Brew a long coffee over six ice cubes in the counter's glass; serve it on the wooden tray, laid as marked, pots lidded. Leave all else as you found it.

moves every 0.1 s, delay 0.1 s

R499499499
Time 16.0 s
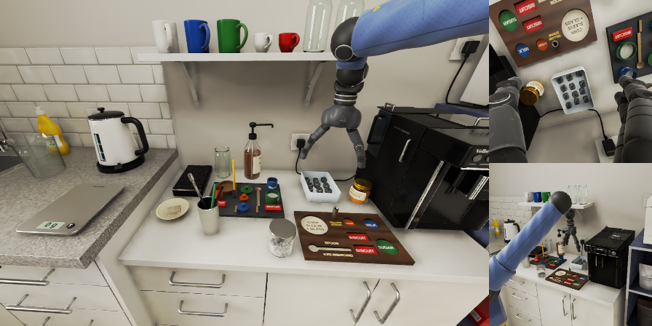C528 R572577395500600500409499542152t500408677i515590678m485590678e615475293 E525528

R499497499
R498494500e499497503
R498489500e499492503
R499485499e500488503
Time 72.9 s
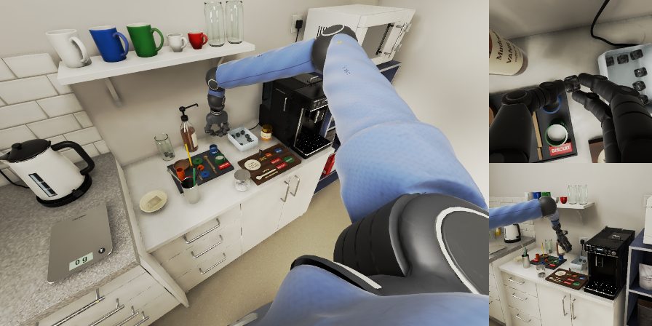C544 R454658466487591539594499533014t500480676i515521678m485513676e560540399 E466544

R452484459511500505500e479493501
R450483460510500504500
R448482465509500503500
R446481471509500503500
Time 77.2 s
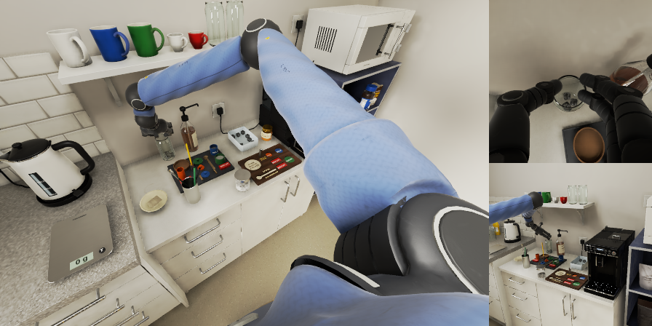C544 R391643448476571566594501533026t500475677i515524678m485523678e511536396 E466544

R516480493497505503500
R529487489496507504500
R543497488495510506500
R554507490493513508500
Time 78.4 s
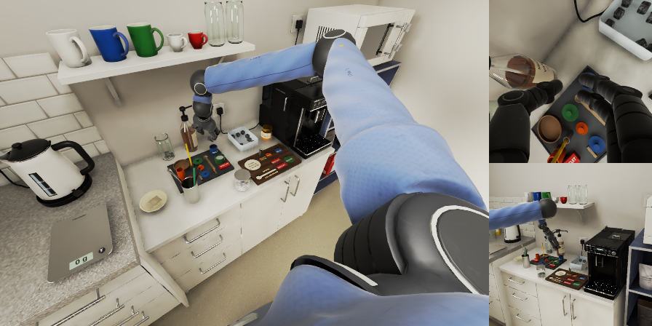C544 R454652457487588546588532464025t500476677i515523678m485523678e566544399 E466544

R553512532486519505500e526511496
R553512533486520504500
R553513533485519503500
R552514531485518502500
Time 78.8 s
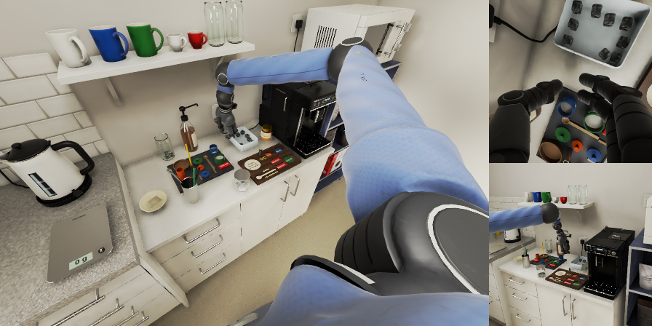C544 R477658471492596529571525434025t500476677i515523678m485523678e575548397 E466544

R549516529486517500500
R542517525488515499500
R529518516491512499500
R515516507494507499500
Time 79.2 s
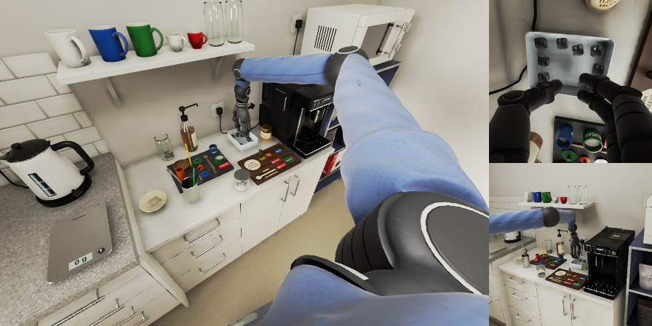C544 R495667482496599511553511416025t500476677i515523678m485523678e573554398 E466544

R505508502497503499500e485505504
hold
hold
hold
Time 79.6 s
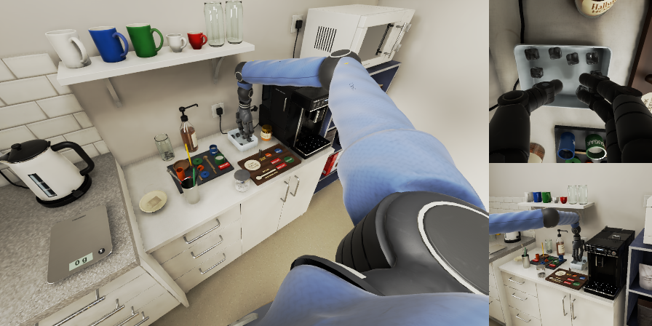C544 R497670483497600508551508414025t500476677i515523678m485523678e570555399 E466544

R507500505498500499500
R514503510495499498500
R515508511495499498500
R513512509496499498500
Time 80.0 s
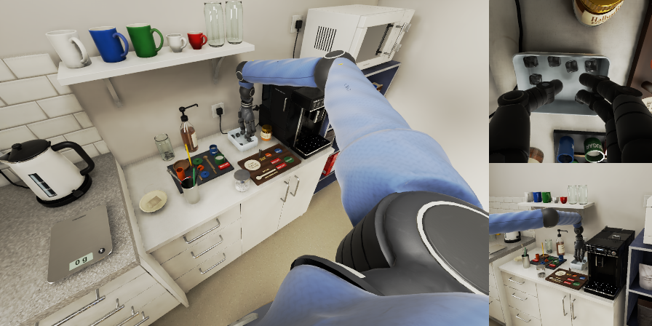C544 R501672487499600502552503415025t500476677i515523678m485523678e565556400 E466544

R508516505
R502517500
R501513498500500500500
R500507498
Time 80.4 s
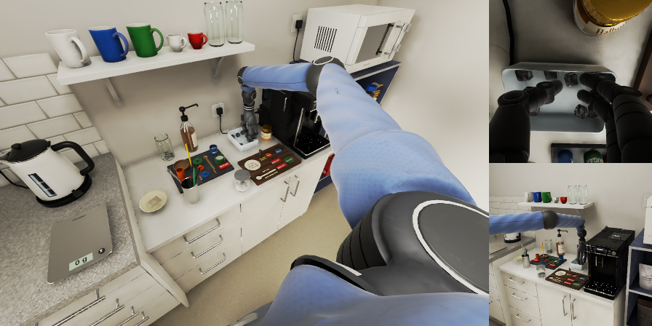C544 R504679488500600500552500415025t500476677i515523678m485523678e561560400 E466544

R500505498
R500505498
R500505499
R499505499
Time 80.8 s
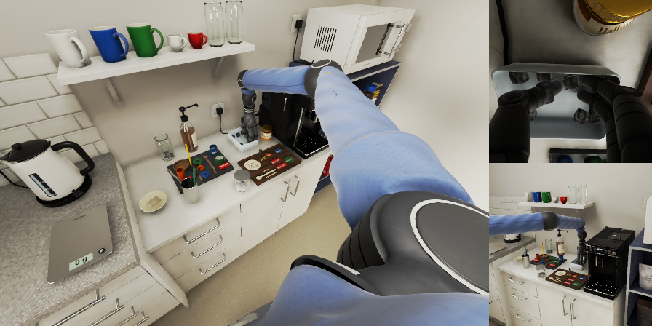C544 R504682488500600500552500415024t500476677i515523678m485523678e560562400 E466544

hold
Ri500502501
hold
Rt500499500i500502501
Rt500504500i500498501m500496500
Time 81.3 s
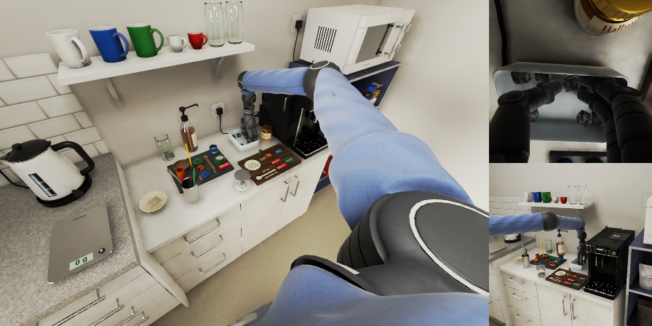C544 R504683488500600500553500415024t500476676i515522678m485523678e559563400 E466544

Ri500496500m500495500
Rt500504500i500495500
Rt500501500i500498500m500500499
Rt500503498i500497498m500499499
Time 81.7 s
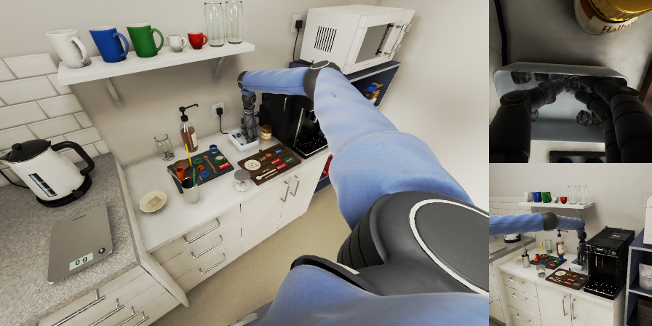C544 R504683488500600500552500415018t500478677i515520678m485518678e560563400 E466544

Rt500507498i500495498m500497499
Rt500507497
R500499498i500494498m500497499
Rt500506498i500493498m500497499
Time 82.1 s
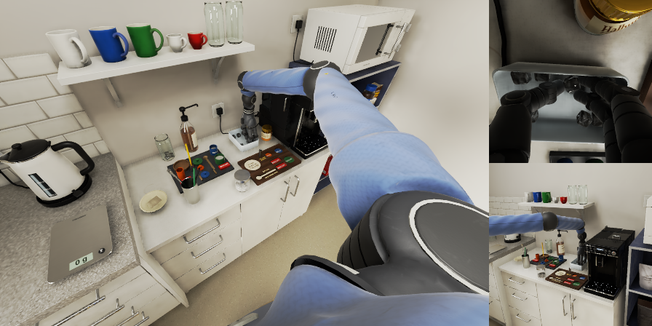C544 R504683488500600500552500415015t500480676i515520678m485516677e559563400 E466544

hold
Rm500499500
R500497498
R500488498
R499477498
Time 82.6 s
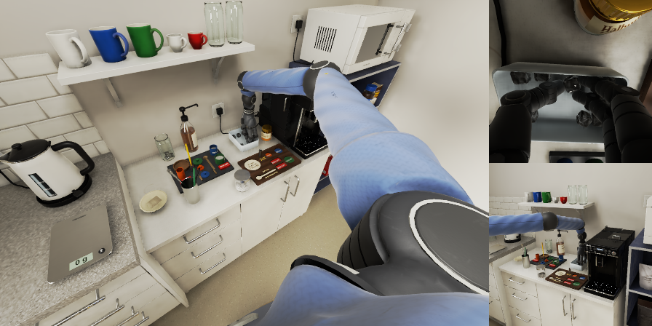C544 R504683488500600500553500415014t500481676i515521678m485514676e560562400 E466544

R496470496502498500500
R490471492504495500500
R478474485506491501500
R465478478508488501500
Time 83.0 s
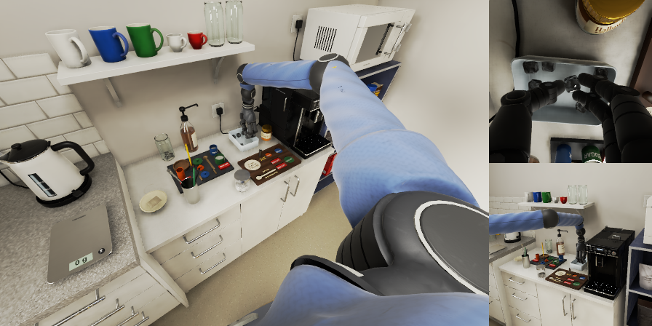C544 R500672486499600504557504418014t500481676i515521678m485514676e566555399 E466544

R457481473509486500500e507488498
R450482469510485500500e501487499
R449483466511484500500
R449484466512482500500
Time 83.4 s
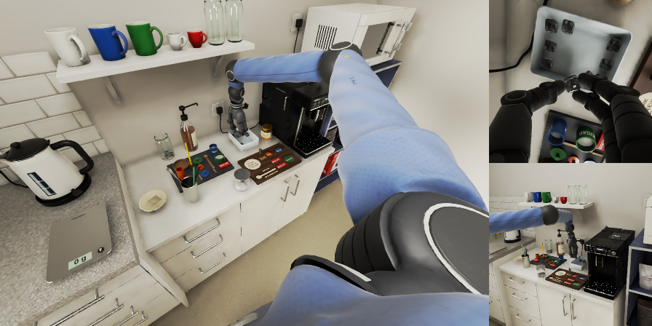C544 R481663475496598519573515433014t500481676i515521678m485514676e569548399 E466544

R450487465512482499500
R449486465512482498500
R449486466512482498500i500491498e479492503
R450485467512482497500e475491503
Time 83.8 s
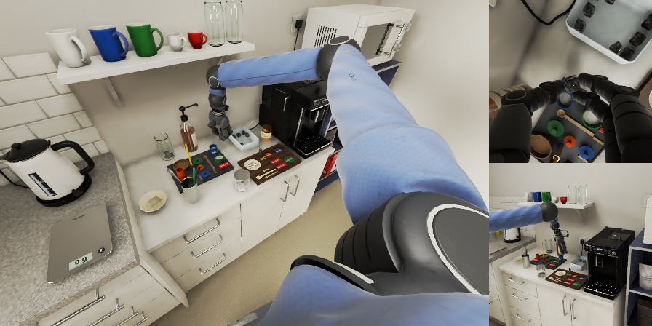C544 R459658461492593535588523460014t500481676i515521678m485514676e563545399 E466544

R448484468513481496500e468491503
R447485471513481495500e464491502
R446483477512483495500e460490501
R444481482512483495500
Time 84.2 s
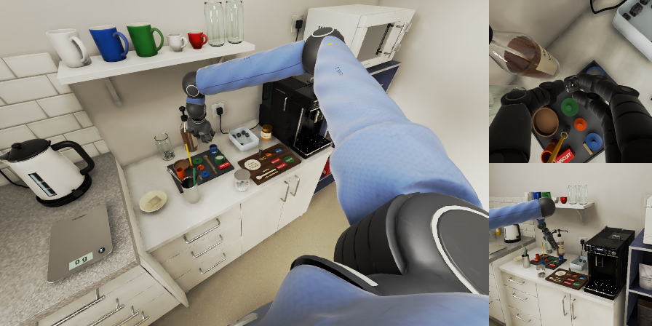C544 R436651449485586549597522490014t500481676i515521679m485514676e547539400 E466544

R444482487512484494500
R444482493512485494500
R442481500511486494500
R444484504510488494500e450492492
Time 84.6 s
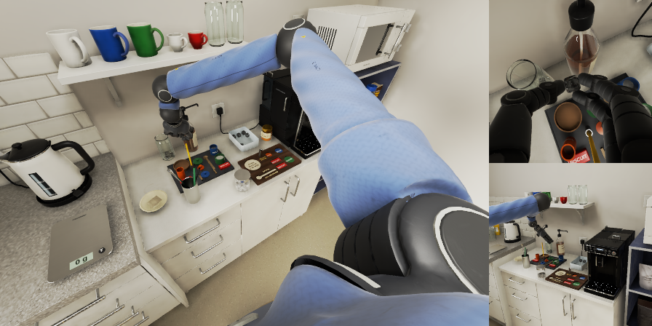C544 R411644445480578560598512517014t500481676i515521679m485514676e526536399 E466544

R452490506509490495500
R463497506508491496500
R477506504505494498500
R489511502503496499500
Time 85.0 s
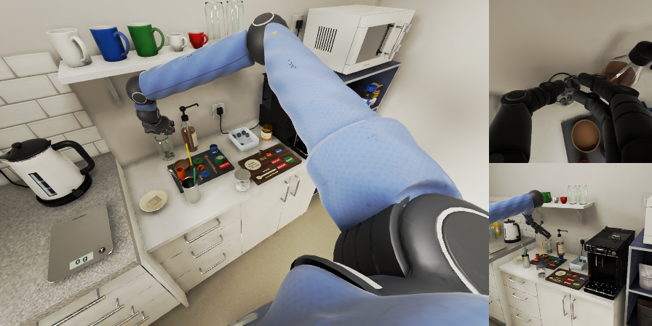C544 R392641448477572565595502532014t500481676i515521679m485514676e511535396 E466544

R497508501502498499500
R500502500
R500499498t500505499i500490497m500499500
hold
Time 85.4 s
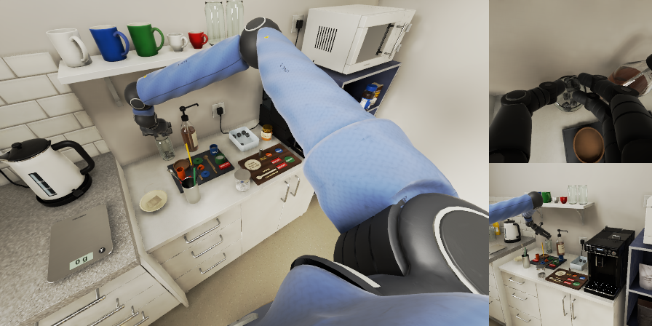C544 R391644449476571566594500534014t500481676i515521679m485514676e510536395 E466544

Rt500504499i500493497
Rt500502499i500498499
Rt500500499i500501500m500502500
Rt500498499i500502500m500503500
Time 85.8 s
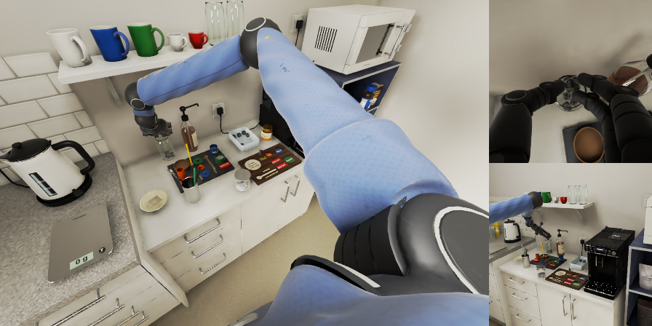C544 R391644449476571566594500534015t500480676i515521679m485513676e510536395 E466544

Rt500497500i500503500m500505500
Rt500497500i500503500
Rm500505501
Rt500498500m500505501
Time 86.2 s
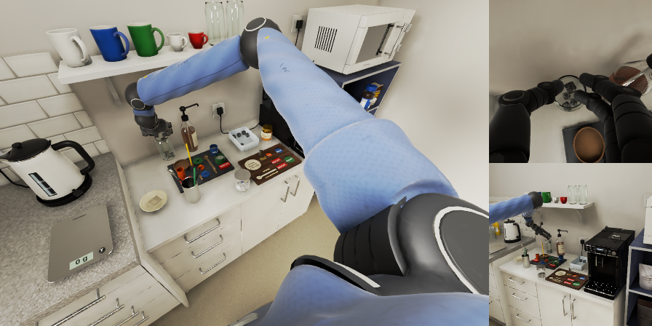C544 R391644449476571566594500534022t500477676i515524679m485518676e510536395 E466544

Ri500500499m500505501
Rt500499501
Rt500499501m500502501
hold
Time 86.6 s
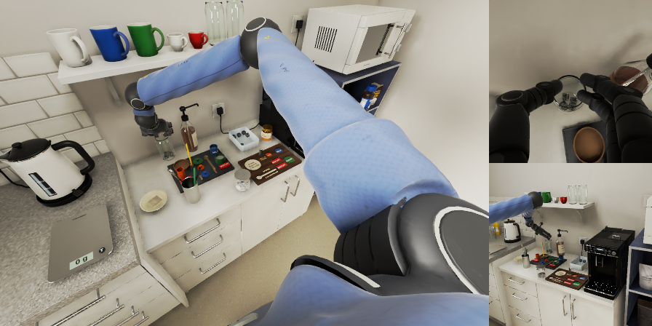C544 R391644449476571566594500534026t500475676i515524678m485523677e510536395 E466544

hold
R501489498500501501500
R504480497499502501500t500501500i500499500
R513479494498504502500
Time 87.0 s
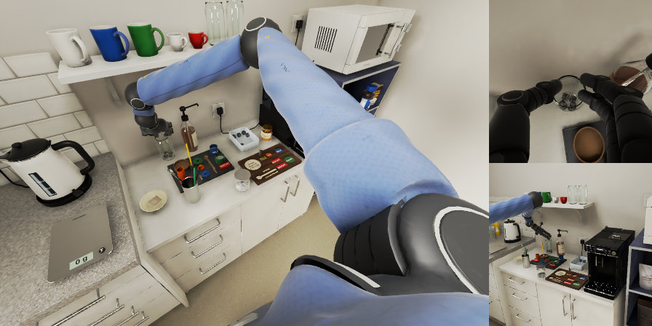C544 R391642448476571566594501533027t500475677i515524678m485524678e511534395 E466544

R524486491497506504500
R538496488496509505500i500499500
R548505488495512506500
R554512492493514507500
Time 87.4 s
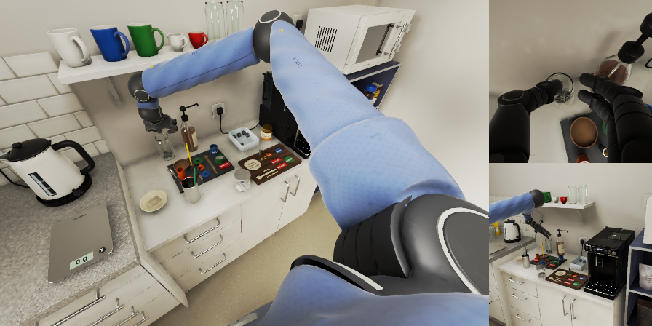C544 R404638445478573565597509522025t500476677i515523678m485524678e525533398 E466544

R556516497492515508500e546510506
R557517503490517508500e546513505
R555515508489517507500e546515503
R555516514489518507500e546515501
